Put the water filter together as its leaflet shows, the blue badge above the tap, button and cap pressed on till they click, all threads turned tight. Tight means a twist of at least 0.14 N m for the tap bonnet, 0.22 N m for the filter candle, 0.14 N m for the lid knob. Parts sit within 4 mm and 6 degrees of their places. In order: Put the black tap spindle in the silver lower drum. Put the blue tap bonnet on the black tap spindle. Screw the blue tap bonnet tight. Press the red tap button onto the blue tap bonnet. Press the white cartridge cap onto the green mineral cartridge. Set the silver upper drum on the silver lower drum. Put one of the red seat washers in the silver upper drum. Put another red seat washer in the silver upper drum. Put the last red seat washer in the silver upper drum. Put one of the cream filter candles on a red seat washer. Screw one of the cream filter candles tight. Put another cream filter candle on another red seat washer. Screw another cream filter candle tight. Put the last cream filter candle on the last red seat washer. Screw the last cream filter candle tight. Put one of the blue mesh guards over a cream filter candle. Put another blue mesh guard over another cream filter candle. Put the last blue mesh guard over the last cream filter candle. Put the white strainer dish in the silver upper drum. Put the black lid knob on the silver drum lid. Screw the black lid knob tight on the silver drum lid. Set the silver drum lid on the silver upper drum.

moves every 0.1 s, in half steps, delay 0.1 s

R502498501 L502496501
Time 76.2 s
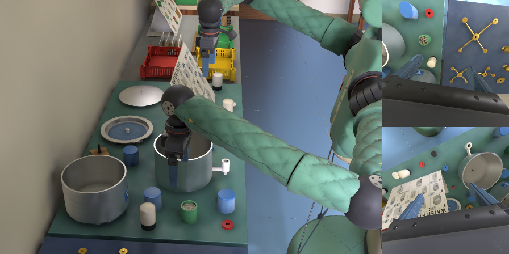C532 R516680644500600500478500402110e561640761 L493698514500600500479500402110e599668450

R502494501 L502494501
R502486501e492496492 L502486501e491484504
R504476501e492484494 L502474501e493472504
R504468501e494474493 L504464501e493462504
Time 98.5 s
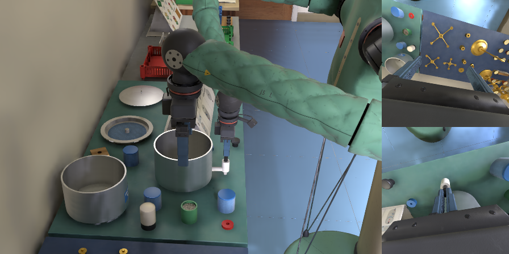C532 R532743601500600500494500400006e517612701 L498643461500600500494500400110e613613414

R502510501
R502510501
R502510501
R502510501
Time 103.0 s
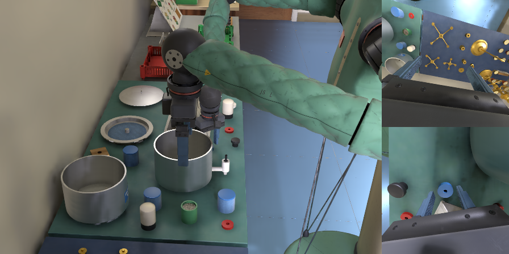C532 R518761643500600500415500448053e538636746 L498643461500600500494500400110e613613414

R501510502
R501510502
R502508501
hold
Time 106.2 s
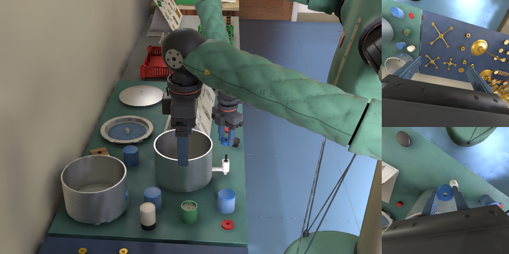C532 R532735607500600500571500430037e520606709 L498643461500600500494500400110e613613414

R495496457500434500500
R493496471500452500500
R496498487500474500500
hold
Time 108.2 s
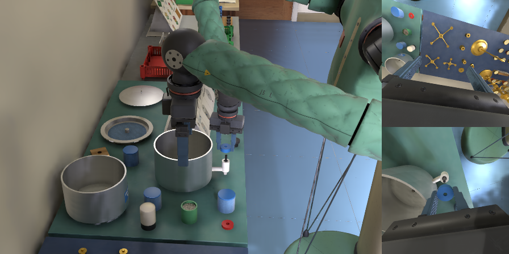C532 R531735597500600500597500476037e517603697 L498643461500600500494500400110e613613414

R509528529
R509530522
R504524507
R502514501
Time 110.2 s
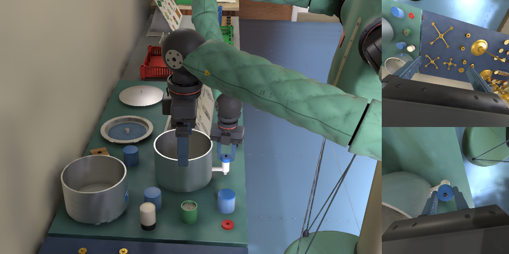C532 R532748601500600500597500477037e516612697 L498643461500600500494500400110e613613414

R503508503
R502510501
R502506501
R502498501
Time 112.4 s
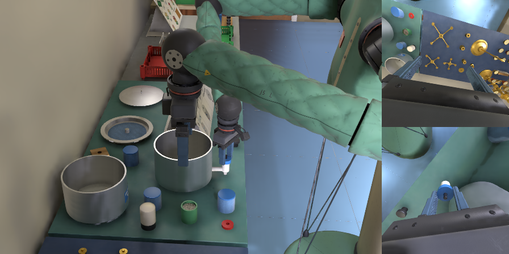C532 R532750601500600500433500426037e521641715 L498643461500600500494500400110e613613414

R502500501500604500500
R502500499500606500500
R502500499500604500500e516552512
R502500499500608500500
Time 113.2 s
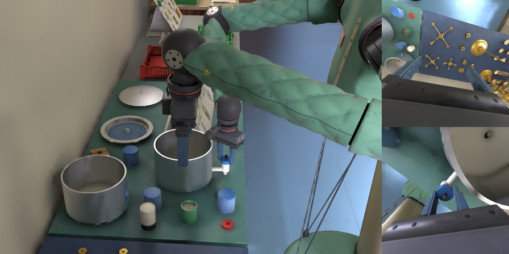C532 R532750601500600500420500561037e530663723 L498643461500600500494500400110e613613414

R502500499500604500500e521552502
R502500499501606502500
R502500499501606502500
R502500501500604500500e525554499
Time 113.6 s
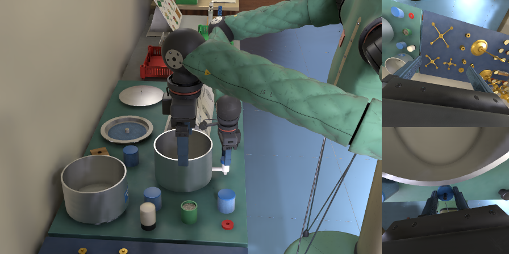C532 R532750601500600500487500599037e535674725 L498643461500600500494500400110e613613414

R502500501500606500500
R502498501500604500500
R502498501500598500500e526550496
R502498501500560500500
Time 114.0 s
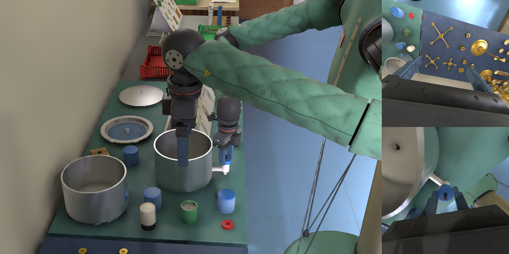C532 R532750601500600500568500573037e542685726 L498643460500600500494500400110e613613414

R502496499500524500500
hold
hold
R502496501498498501510
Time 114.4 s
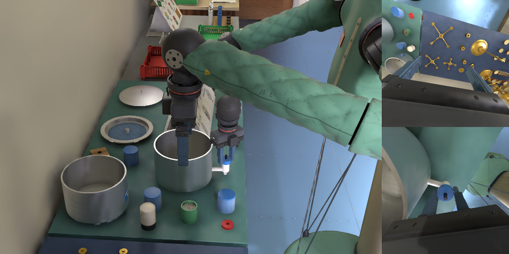C532 R532750601500600500586500552037e544689726 L498643461500600500494500400110e613613414

hold
R502496501500500500500
R501498502
R501498502500494500500
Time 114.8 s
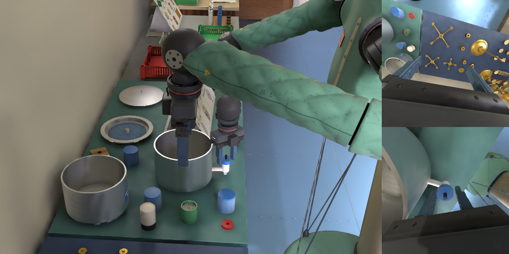C532 R532750601500600500585500552047e544689726 L498643461500600500494500400110e613613414

R501498502500458500500
R502498501500418500500
R502498501500400500500e466448491
R502496501500398500500
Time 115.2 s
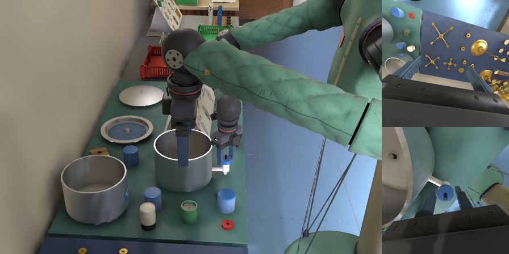C532 R532750601500600500566500575047e541685726 L498643461500600500494500400110e613613414

R501496502500398500500
R501496502500396500500e469448488
R501496502500398500500
R502496501500398500500e473450485
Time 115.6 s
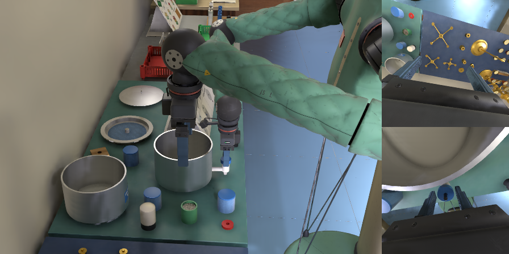C532 R532750601500600501495499600047e535673725 L498643461500600500494500400110e613613414

R502498501499398498500
R502498501499398498500e474448483
R502498501500396500500
R501496502500398500500
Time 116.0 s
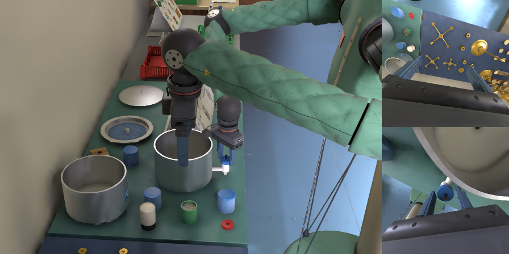C532 R532751601500600500427500569047e529662722 L498643461500600500494500400110e613613414

R502496501499396498500e478454477
R502496501499398498500
R502496501500396500500
R501498502500398500500e480452475
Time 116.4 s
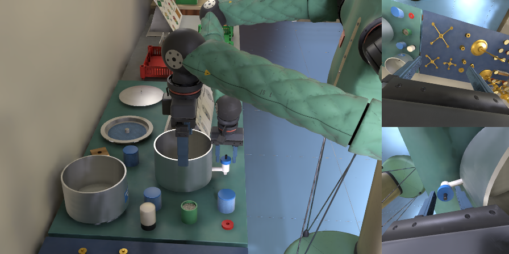C532 R532750601500600500400500499047e525652719 L498643461500600500494500400110e613613414

R501498502500398500500
R502496501500398500500
R502496501500398500500e483454472
R501496502500396500500
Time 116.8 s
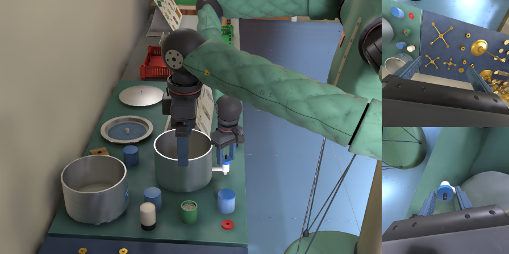C532 R532750601499600500428500430047e522642715 L497643460500600500494500400110e613613414

R502498501500396500500
R502498501499404498500
R501496502500442500500
R502498501500478500500
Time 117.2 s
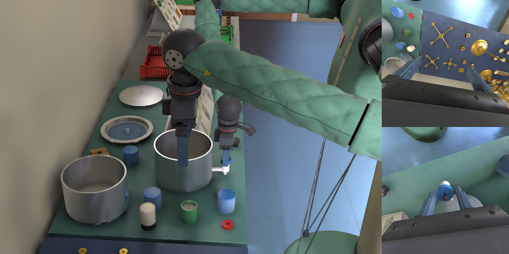C532 R532750601500600499495499400047e519632710 L498643460500600500494500400110e613613414

hold
R502498501500500500480
hold
hold
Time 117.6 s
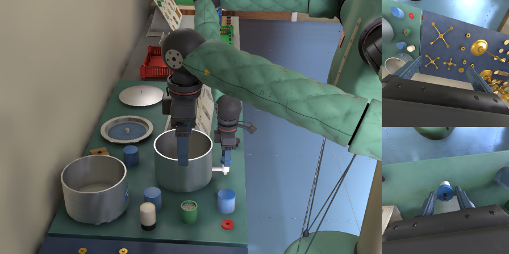C532 R532750601500600499505499400047e519631709 L498643461500600500494500400110e613613414

hold
hold
hold
R502496501500508500500
R502498501500546500500e502520499
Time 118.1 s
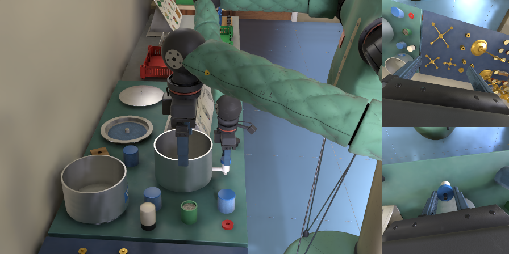C532 R532750601500600500505500400037e519631709 L498643461500600500494500400110e613613414

R502498501500586500500
R502500501500604500500
R501500504500610500500e513552521
R502500501500612500500
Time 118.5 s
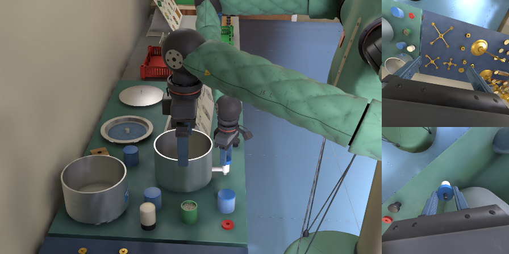C532 R532750601500600500446500416037e520638713 L498643461500600500494500400110e613613414

R502500501500612500500
R502500501500608500500e516554518
R502500501500608500500
R502500501498612501500
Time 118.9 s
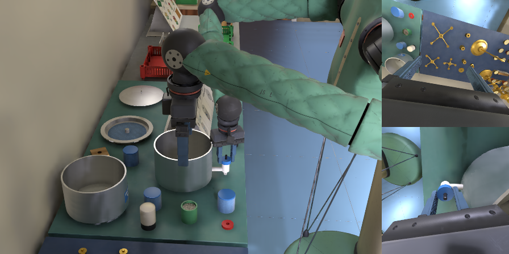C532 R532750601500600500404500473037e524648718 L498643461500600500494500400110e613613414

R502498501498608501500e519554513
R502498501500610500500
R502498501500610500500
R501498502500610500500e524558510
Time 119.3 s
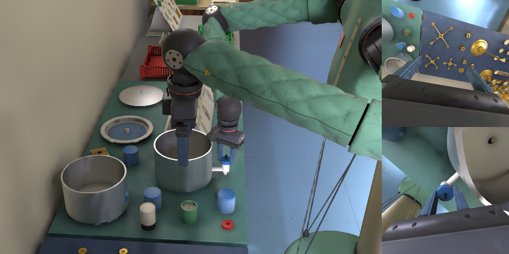C532 R532751601500600500415500553037e528660722 L498643461500600500494500400110e613613414

R501498502500608500500
R502498501501610502500e523554506
R502498501501608502500
R502498501500610500500e525554501
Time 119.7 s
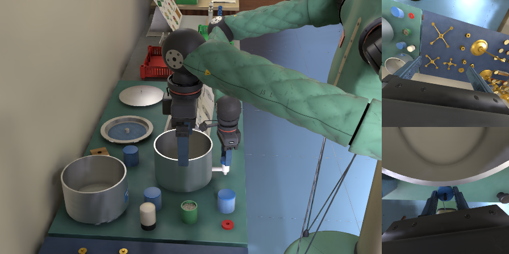C532 R532751601500600500480500598037e534672725 L498643461500600500494500400110e613613414

R502498501500612500500
R502498501500610500500
R502498501500612500500e530556495
R502498501500608500500
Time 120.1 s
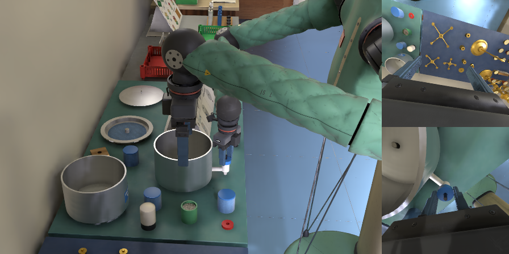C532 R532751601500600500566500575037e541684726 L498643461500600500494500400110e613613414

R502496501500604500500
R502496501500564500500
R502496499500524500500
hold
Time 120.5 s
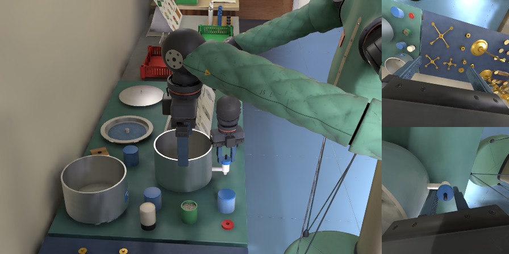C532 R532751601500600500597500525037e547694726 L498643461500600500494500400110e613613414

hold
hold
R502496501500500500510
hold
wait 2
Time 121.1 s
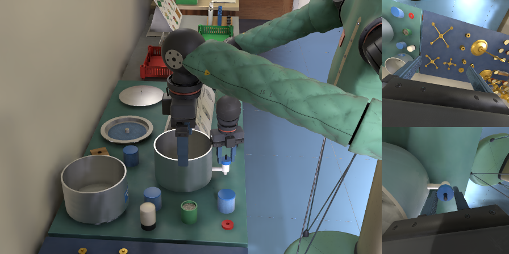C532 R532751601500600500597500524046e547694726 L497643461500600500494500400110e613613414

R502498501500492500500
R501498502500454500500e478472496
R501498502500414500500
R501496502500396500500
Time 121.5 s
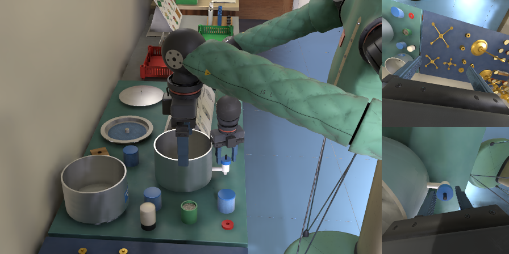C532 R532751601500600500592500538047e546692726 L498643461500600500494500400110e613613414

R502496501500394500500e462444493
R501496502500392500500
R501496502500390500500
R502496501500388500500e469446488
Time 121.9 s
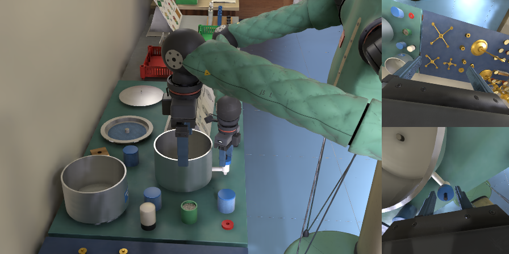C532 R532751601500600500548500588047e538680726 L497643461500600500494500400110e613613414

R502496501499392498500
R502496501499392498500e470444484
R502498501500392500500
R501496502500392500500
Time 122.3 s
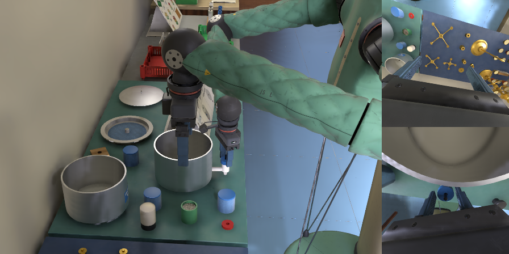C532 R532751601500600500458500591047e532668724 L498643461500600500494500400110e613613414

R501496502500390500500e475450480
R501496502500390500500
R502498501499392498500e476448476
R502498501499390498500
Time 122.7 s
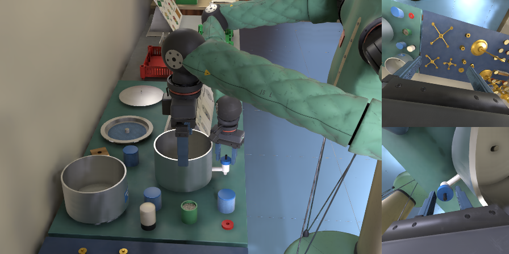C532 R532751601499600500405499532047e527657721 L497643461500600500494500400110e613613414

R502496501500394500500
R503496503500390500500e479448473
R502496501500390500500
R500496500500390500500
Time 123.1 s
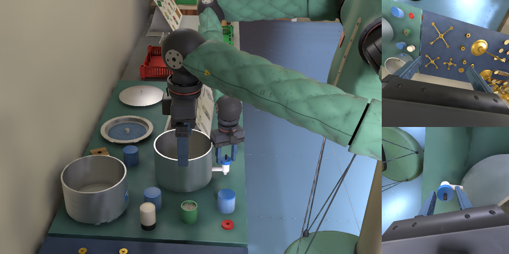C532 R532751601499600500411499453047e523645716 L498643461500600500494500400110e613613414

R502498501500392500500e484456467
R503498503500390500500
R502496501502400499500
R501496502502436499500
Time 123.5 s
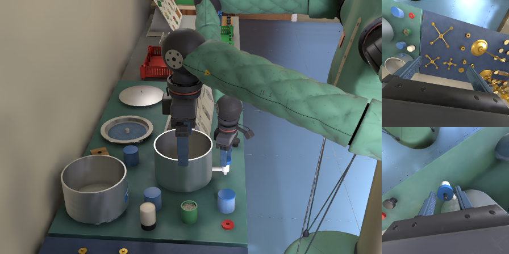C532 R532751601499600500464499407047e520635711 L497643461500600500494500400110e613613414

hold
hold
R502498501500500500480
R502498501
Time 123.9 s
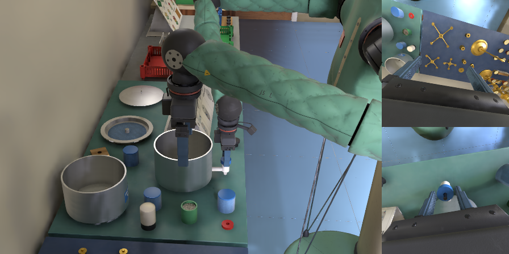C532 R532750601500600500501500400047e519631709 L498643461500600500494500400110e613613414

hold
hold
R501498502500508500500
R501498502498546501500e504520505
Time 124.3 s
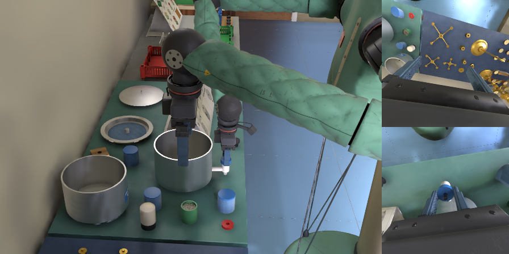C532 R532751601500600500502500400037e518631709 L498643461500600500494500400110e613613414

R501500502498586501500
R501500502498604501500
R501500502498610501500e514554525
R502500501498610501500
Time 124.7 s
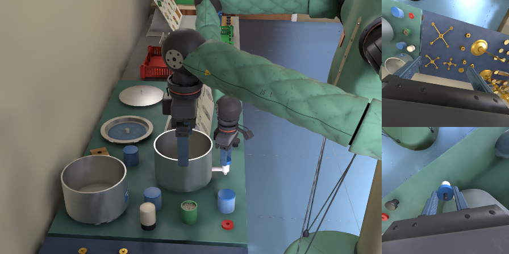C532 R532751601500600500451500413037e520638713 L498643460500600500494500400110e613612414

R502500501498612501500
R502500501498612501500e518558518
R502500501499612502500
R502500501501612502500
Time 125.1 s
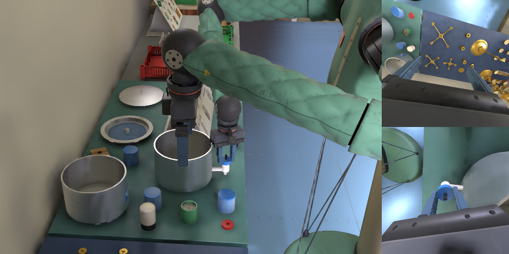C532 R532751601500600500403500476037e524649718 L497643461500600500494500400110e613613414

R502500501501612502500e520560511
R502500501499610502500
R502500501499608502500e521554508
R502500501500610500500
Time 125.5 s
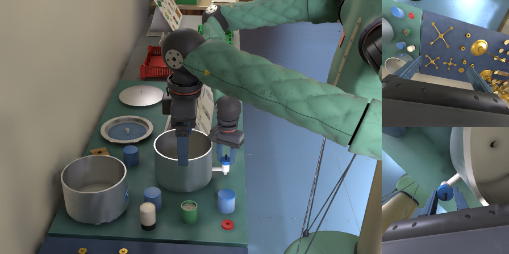C532 R532751601500600500412500547037e529661722 L498643461500600500494500400110e613613414

R502500501500610500500
R502500499501610502500e522556504
R502500499500610500500
R502500499500610500500
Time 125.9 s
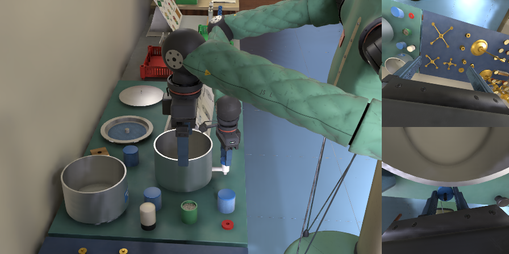C532 R532751601500600500474500596037e534672725 L498643461500600500494500400110e613613414

R502500501500610500500e527556498
R502500501500610500500
R502500501500610500500
R502498499500610500500e531558493
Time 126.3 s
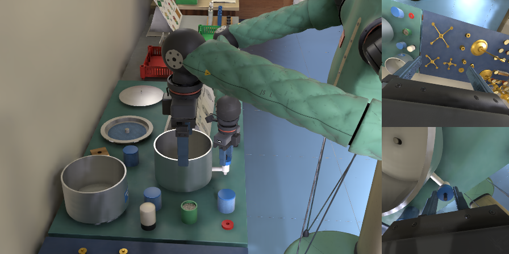C532 R532751601500600500561500579037e541684726 L498643460500600500494500400110e613613414

R502496499500602500500
R502496499500564500500
hold
R502496501
